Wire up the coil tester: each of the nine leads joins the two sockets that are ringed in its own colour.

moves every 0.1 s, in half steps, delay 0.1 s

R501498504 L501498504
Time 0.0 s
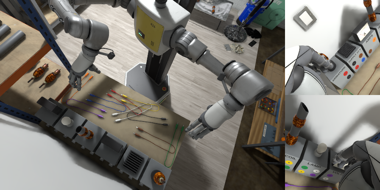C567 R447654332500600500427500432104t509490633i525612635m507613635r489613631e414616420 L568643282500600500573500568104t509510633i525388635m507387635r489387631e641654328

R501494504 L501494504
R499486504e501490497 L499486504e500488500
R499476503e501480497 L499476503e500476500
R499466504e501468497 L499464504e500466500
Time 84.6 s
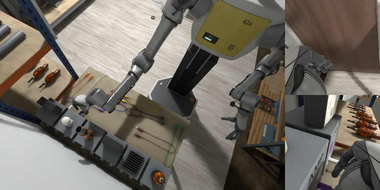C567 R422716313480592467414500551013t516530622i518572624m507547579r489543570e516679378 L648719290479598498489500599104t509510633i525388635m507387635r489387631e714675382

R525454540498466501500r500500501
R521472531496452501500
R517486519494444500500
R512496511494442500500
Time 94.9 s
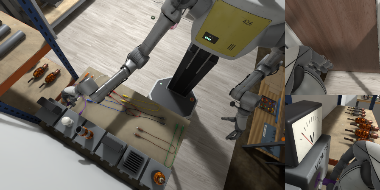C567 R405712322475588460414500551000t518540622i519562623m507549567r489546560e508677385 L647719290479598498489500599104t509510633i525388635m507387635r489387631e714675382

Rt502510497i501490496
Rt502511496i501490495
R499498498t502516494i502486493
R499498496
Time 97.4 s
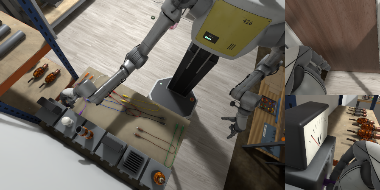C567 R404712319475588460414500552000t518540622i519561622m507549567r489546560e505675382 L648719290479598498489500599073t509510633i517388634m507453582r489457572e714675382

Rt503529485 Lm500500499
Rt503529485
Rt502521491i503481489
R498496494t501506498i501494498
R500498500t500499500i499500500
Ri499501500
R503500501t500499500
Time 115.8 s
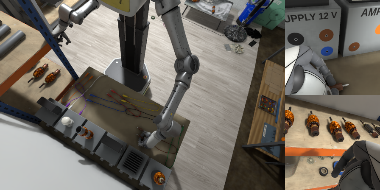C567 R372719438509598481410500456014t516530622i518572624m507547580r489544571e435680533 L516728276457584533544487589000t518460622i520438623m507453569r489454560e571657362

L520456495494492502500t500491497i501509496m500499499
L504456505494480502500t501491497
L493456511494466500500t501491497
L481458519494456500500t501489496i502510495
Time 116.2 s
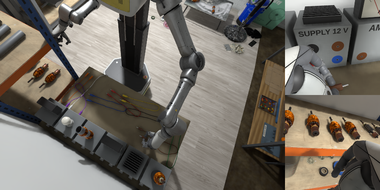C567 R372719438509598481410500456014t516530622i518572624m507547580r489544571e435680533 L519719274453585525535491593000t518460623i519438623m507451567r489453560e578654365

L472458523494448502500t501487495i502512494
L466460525494442502500t501485493i503514492e486572575
L464464523494440502500t501483493i503516491e451596577
L464474523494438502500t502481491i504518489e422600572
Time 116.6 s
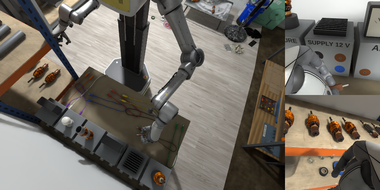C567 R372719438509598481410500456014t516530622i518572624m507547580r489544571e435680533 L514711277448585504499495600000t518460622i519438623m507451567r489453560e582661377

L464486523494438500500t502479490i503520488e401594563
L464498523496436499500t502479490e386584555
L462508524496436499500t502478490e376574546
L462520524497438497500t502478490
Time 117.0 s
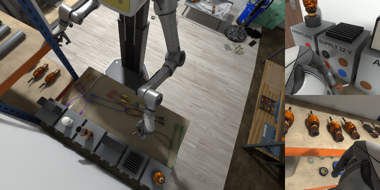C567 R372719438509598481410500456014t516530622i518572624m507547580r489544571e435680533 L507709280451584478457498590000t518460622i520439623m507451567r489453560e565680391

L461530522499438496500t502478490
L460532518499440498500t502479490
L458536513499444498500t502479490e401514501
L458540496499458498500t502479490e437498473
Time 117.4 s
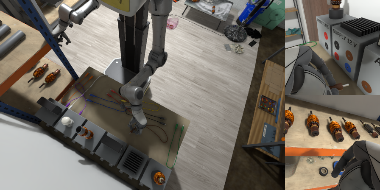C567 R372719438509598481410500456014t516530622i518572624m507547580r489544571e435680533 L500715283465584459423499564000t518460622i520439623m507451567r489453560e539690398

L462542477499472498500t502479490e461488455
L473536471499484498500t502479490e472488457
L482524474t502481492i503518490
L491512486t502479490i503520488
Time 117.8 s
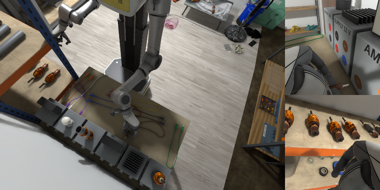C567 R372719438509598481410500456014t516530622i518572624m507547580r489544571e436680533 L494723279474585453413501549000t518460622i520439623m507451567r489453560e530689391

L497502497t502481492i503518490
Lt501486494i502514493
Lt501490497i501509496
Lt501490496
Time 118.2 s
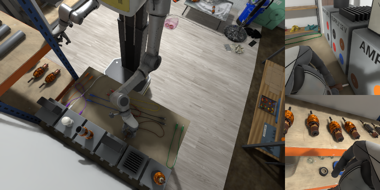C567 R372719438509598481410500456014t516530622i518572624m507547580r489544571e436680533 L493724278474585453413501549000t518460622i519438623m507451567r489453560e528688389

Lt501490496
L500498500502500499500t501490496i502510495
L498496494508498497500
L497494491509496497500
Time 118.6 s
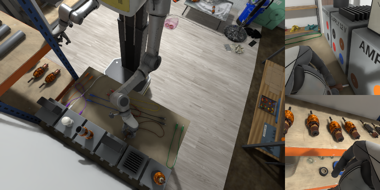C567 R372719438509598481410500456014t516530622i518572624m507547580r489544571e435680533 L493724277475585454413501549000t518460623i519438623m507451567r489453560e528688389

L496492489509494497500t501489496i502511495
L497494492t501490496i502510495
L498496494t501490496
L498498494t501490496
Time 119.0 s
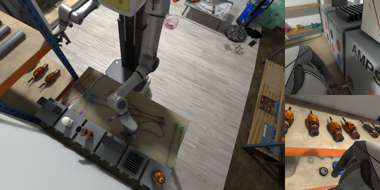C567 R371719438509598481410500456014t516530622i518572624m507547580r489544571e435680533 L492723275478588458411500547000t518460623i519438624m507451567r489453560e524686385

L498498494500500500500t500490496
L498498494t500490496
L496498495
hold
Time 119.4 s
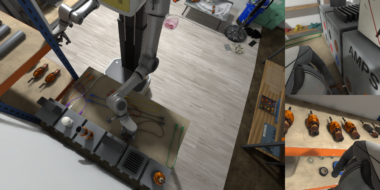C567 R372719438509598481410500456014t516530622i518572624m507547580r489544571e436680533 L492723274478588458411500547000t518460623i520438624m507451567r489453560e524686384

L497498499
Lt501488495i502512494
Lt501486494i502514492
Lt501484493i502516491
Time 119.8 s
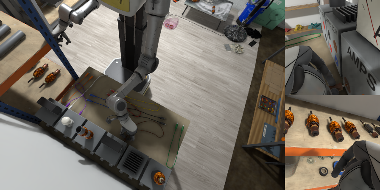C567 R372719438509598481410500456014t516530622i518572624m507547580r489544571e435680533 L492723274478588458411500546000t518460622i520438623m507451567r489453560e523686383

Lt502476488i504523485r500500501
L499498496t504471485i506527482
L495498493t503471485i504527481
L495496491t503471484
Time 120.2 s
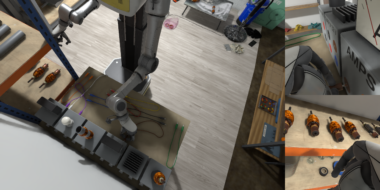C567 R372719438509598481410500456014t516530622i518572624m507547580r489544571e435680533 L492723273478588458411500546000t518460622i520439623m507451567r489453561e523685383

L494496489t504471484
L494498489t504471484r500500499
L491498486t504471485
L490496482t504471485
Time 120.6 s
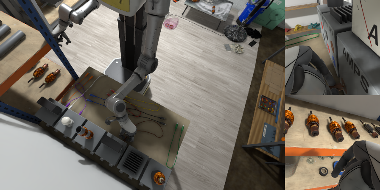C567 R372719438509598481410500456014t516530622i518572624m507547580r489544571e435680533 L491723272478588458411500546000t518460622i520439623m507451567r489453560e522685382

L489496481t504471485
Lt504471485
Lt504470484i506526482
Lt504470484
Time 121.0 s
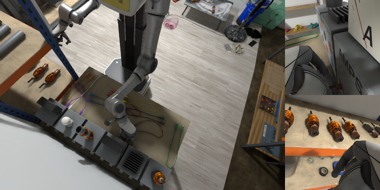C567 R372719438509598481410500456014t516530622i518572624m507547580r489544571e435680533 L490723271478588458411500546000t518460622i519439623m507451567r489453560e521684380

Lt504470484
Lt504470484
L495498491t502484494i503514493
L499498496t500500501i500501500
L499498498501500502500t500501500i499500500
L500500500i499499500
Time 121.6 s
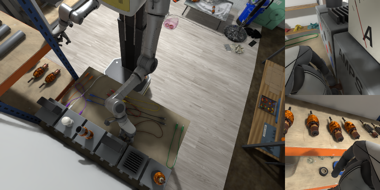C567 R372719438509598481410500456014t516530622i518572624m507547580r489544571e435680533 L490723271478588458411500546000t518460622i520439623m507451567r489453560e521684380

Lt500501499
Li500499500
Lt499505500i499496500m500500501r500500501
L501498504t498509500i498491500m500501506r500502505
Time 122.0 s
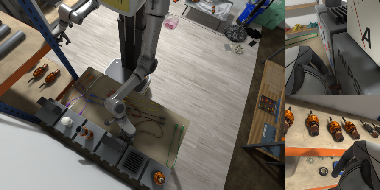C567 R371719438509598481410500456014t516530622i518572624m507547580r489544571e435680533 L490723271477588459411499546002t518462622i519437623m507451567r489453560e521684380

L504490505t499507500i498490500r500503507
L506478511i499495500m500500506r500503507
L511462519m500500506r500501506
L518450532i500502500m500500506r500500504e521508516
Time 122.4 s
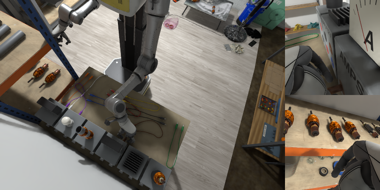C567 R372719438509598481410500456014t516530622i518572624m507547580r489544571e436680533 L491721272477588459411499546014t516470622i518427623m507452573r489456566e522685381

L527444541500502500500m500501505r500500503e532512525
L534444549500508500500m500500502e544514533
L540456552498514501500m500500501
L542470547498520501500
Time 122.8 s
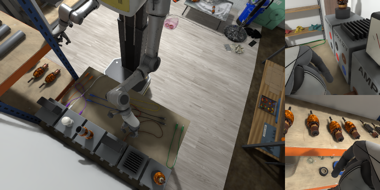C567 R372719438509598481410500456014t516530622i518572624m507547580r489544571e436680533 L495711279476588459412499548013t516470622i518429623m507453580r489457571e528687387

L539482539498522501500
L535490532498522501500
L540498535496524501500
L551504541497530503500e593494554
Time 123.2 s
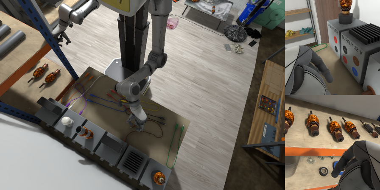C567 R372719438509598481410500456014t516530622i518572624m507547580r489544571e435680533 L503706287470587461420499560013t516470622i518429623m507453580r489457571e540689395

L557510548497534503500
L556516550497536503500
L550528544497532503500
L538542535497528503500
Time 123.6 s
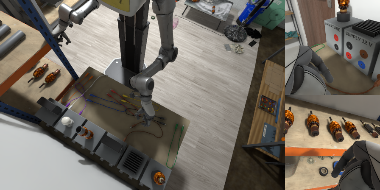C567 R372719438509598481410500456014t516530622i518572624m507547580r489544571e435680533 L513709296461586467436500577013t516470622i518429623m507453580r489457571e559687407

L523546522499520503500
L506538511499512503500
L498524501
L496512499
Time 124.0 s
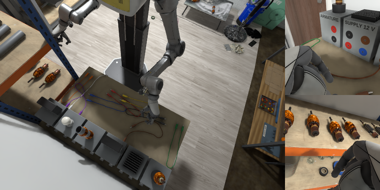C567 R372719438509598481410500456014t516530622i518572624m507547580r489544571e435680533 L518717301454585473448500586013t516470622i518429623m507453580r489457571e569684415

L498502501
hold
hold
L487496494t500497500i500503500e497500486
L472496487500502500500t501496500i501504500
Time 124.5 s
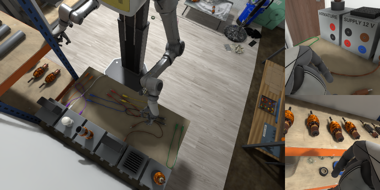C567 R372719438509598481410500456014t516530622i518572624m507547580r489544571e435680533 L518719301454585473449500586013t516470622i518429623m507453580r489457571e568685415

L453496476
L445496471501504497500t500494499i501506498m500500499r500500499
L448504472t500500501i500501500m500500501r500500501
L461516480500504500500t500497499i500503499m499500500r500499500
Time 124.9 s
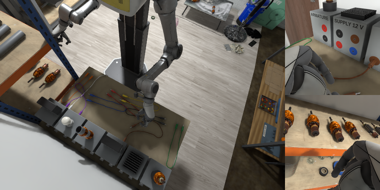C567 R372719438509598481410500456014t516530622i518572624m507547580r489544571e435680533 L510718297454585474450500587006t517466622i519433623m507453580r489457571e563686409

L480526492t500501501i500498502m500500501r500500501
L493528498
L499528503
L500528500i499500500e495504504
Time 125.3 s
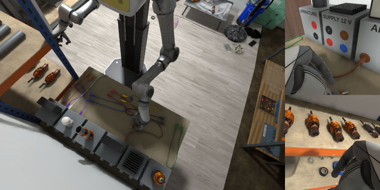C567 R372719438509598481410500456014t516530622i518572624m507547580r489544571e435680533 L504723294454585475452499588005t517465622i519433624m507453580r489457572e558687406

L501528502e496502501
L499524503e494502502
L499514503
hold
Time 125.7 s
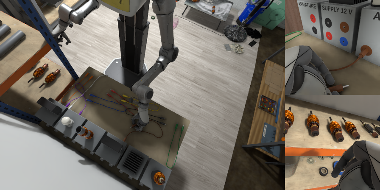C567 R372719438509598481410500456014t516530622i518572624m507547580r489544571e435680533 L504729294454585475452499588006t517465622i518433624m507453580r489457572e557688407

hold
L501500502t501496500i501504500
Lt501495500i501505500
Lt501495500
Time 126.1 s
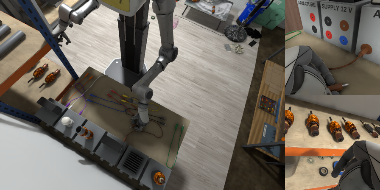C567 R372719438509598481410500456014t516530622i518572624m507547580r489544571e435680533 L504730294454585475452500588003t517463622i519435624m507453580r489457572e557688407

Lt500499500i500501500
Lt501492497i501508496m500500498r500500498
Lt502484493i503516491m500500496r500500497
Lt502478490i504521487r500500497
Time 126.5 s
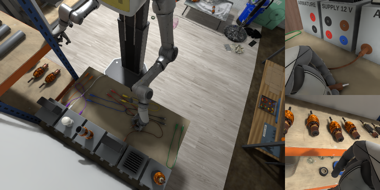C567 R372719438509598481410500456014t516530622i518572624m507547580r489544571e435680533 L504730294454585475452500588000t518461622i519437624m507453579r489457571e557688407

Lt501484494i502515492m500500497r500500497
Lt501490497i501510496m500500497r500500497
Lt501491497i502508497m500500497r500500497
Lt501491497m500500497r500500497
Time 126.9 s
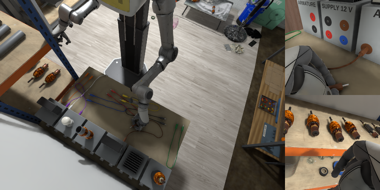C567 R372719438509598481410500456014t516530622i518572624m507547580r489544571e435680533 L504730294454585475452500588000t518461622i519438623m507453575r489457567e557688407

Lt501491497i501509496m500500497r500499497
hold
L503490503t501491497m500500497r500499497
L508476506t501489496i502510495m500500497
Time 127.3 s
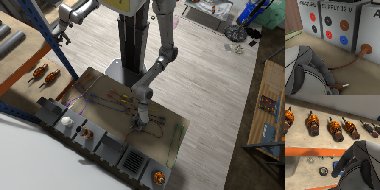C567 R372719438509598481410500456014t516530622i518572624m507547580r489544571e435680533 L504730294454585475452500588000t518461622i519438623m507453571r489456563e557688407

L515458505500496500500t501490497i502509496r500499498
L518444504500492500500t501491497m500499498
L519442493500484500500t501491496r500498499
L517450477499472498500t501488495i501511494e472506480
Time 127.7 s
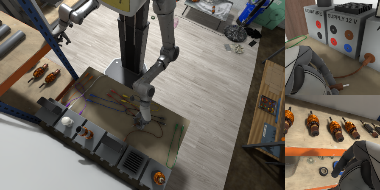C567 R372719438509598481410500456014t516530622i518572624m507547580r489544571e435680533 L507721294455585473448500586000t518460622i520438624m507452568r489455561e559687407

L514456463499462498500t501486494i502513493e446510468
L512460455499456498500t502484494i503515492e432510458
L510464456500456500500t502482492i504517490e431506456
L509470465500464500500t502480491i502519489
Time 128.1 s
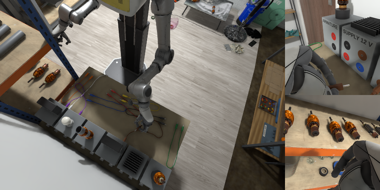C567 R372719438509598481410500456014t516530622i518572624m507547580r489544571e435680533 L510713286464585462428500569000t518460622i522438623m507452568r489453560e550689402

L506476470499470498500t502479490i501520488
L505480471499474498500t502482492i504517491
L499490462499476498500t502485493i503515492r500500499
L490504453500478500500t501486494i502513493
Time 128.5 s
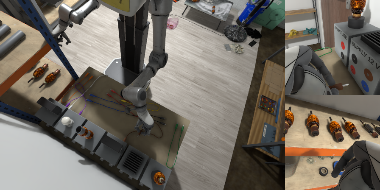C567 R372719438509598481410500456014t516530622i518572624m507547580r489544571e436680533 L512708279473585455415500552000t518460622i519438623m507452568r489453560e540689394

L485516450500484500500t501491497i502508496m500499499
L484518461t501489496i500511495
L489514476t501487495i502513494
Lt502484493i503515492
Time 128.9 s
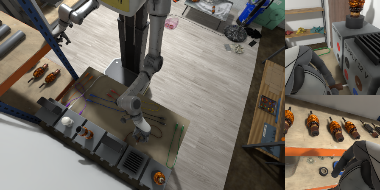C567 R371719438509598481410500456014t516530622i518572624m507547580r489544571e436680533 L509712269477585454410500545000t518460622i519438623m507451567r489453560e531686385

Lt501490496i502510495
Lt501491497i502509496
Lt501491497
Lt501491497
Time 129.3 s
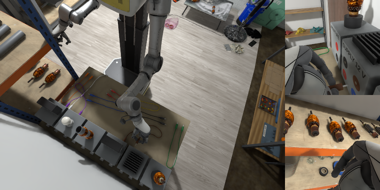C567 R372719438509598481410500456014t516530622i518572624m507547580r489544571e436680533 L509712269477585453411500545000t518460622i520438624m507451567r489453560e531686384

L498498501
L497496497503500497500
L495496493505500496500
L494496489508498497500
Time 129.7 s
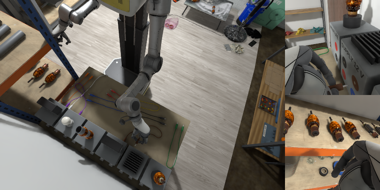C567 R372719438509598481410500456014t516530622i518572624m507547580r489544571e436680533 L509712268478586454411501545000t518460622i520438624m507451567r489453560e530686384

L495496491
L495496493502500499500
L497498497
L496496495e503496490
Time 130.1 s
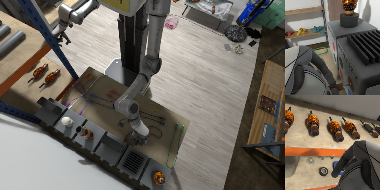C567 R372719438509598481410500456014t516530622i518572624m507547580r489544571e436680533 L508712266479588457410500544000t518460622i520438624m507451567r489453560e528684380

L498498494
L498498494
hold
hold
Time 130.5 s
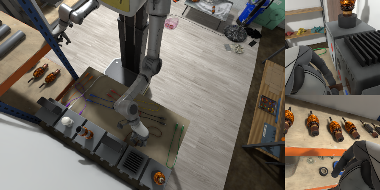C567 R372719438509598481410500456014t516530622i518572624m507547580r489544571e436680533 L507712265479588457410500544000t518460622i520438624m507451567r489453560e528683379

L498498501t502488495i501511494m500501501r500500501
Lt501491496i500509495
Lt502490496i501510495
Lt502487495i502512494
